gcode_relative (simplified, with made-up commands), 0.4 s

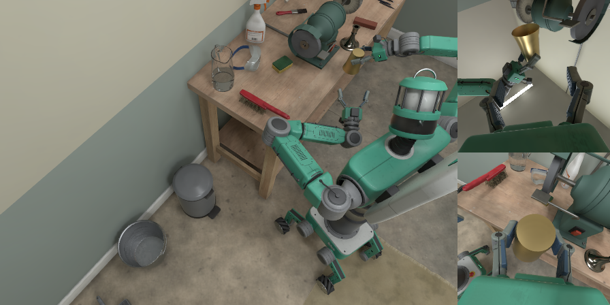R 490 -249 1108, 64 51 -57, 62 -79 -1, 57. L 371 -149 1058, 72 -59 36, 64 77 0, 102. Base. Camera -117 792 2176, 41 -25 -88, -54 -84 -2

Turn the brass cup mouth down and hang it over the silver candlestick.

T1 G91 G1 X0.1 Y2.3 Z0.5 A0.0 B0.0 C0.0 S47.8
T2 G91 G1 X0.1 Y2.2 Z0.3
M100 (base) -0.7 -0.7 0.0
